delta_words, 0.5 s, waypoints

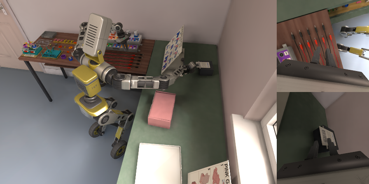R 442 1098 1248, 71 37 60, 50 -86 -5, 30. L -160 1020 1430, 22 95 -21, -67 0 -74, 18. Base. Camera 1942, -4 75 66, 100 5 0

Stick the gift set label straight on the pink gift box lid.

R right 13 up 5 away 12 tipaway 0 close 30 L right 0 tipaway 0 B500500500
